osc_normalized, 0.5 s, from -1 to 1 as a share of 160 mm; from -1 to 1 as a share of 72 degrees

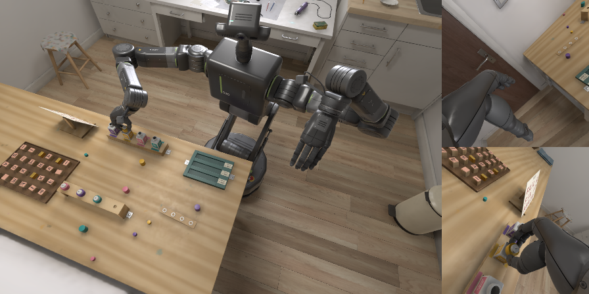R 463 -361 99, 4 1 -100, 26 -97 0, 19, tips 15 29 124, 23 63 125, 6 63 124, -10 43 55, -22 42 50. L 348 351 336, 0 0 -100, -100 0 0, 96, tips 15 12 123, 21 -106 124, 4 -106 125, -13 -107 122, -28 -104 102. Base. Camera 793 308 901, -48 -25 -84, -50 87 2

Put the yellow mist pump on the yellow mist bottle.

[0.002, -0.001, 0.001, -0.003, 0.000, -0.599, 0.92, 0.000, 0.000, 0.000, 0.000, 0.000, 0.000, 0.000, 0.000, 0.000, 0.000, 0.000, 0.000, 0.000, 0.000, 0.000, 0.002, 0.002, -0.001, 0.000, 0.000, 0.000, -1.00, 0.000, 0.000, 0.000, 0.000, 0.000, 0.000, 0.000, 0.000, 0.000, 0.000, 0.000, 0.000, 0.000, 0.000, 0.000, 0.000, 0.000, 0.000]
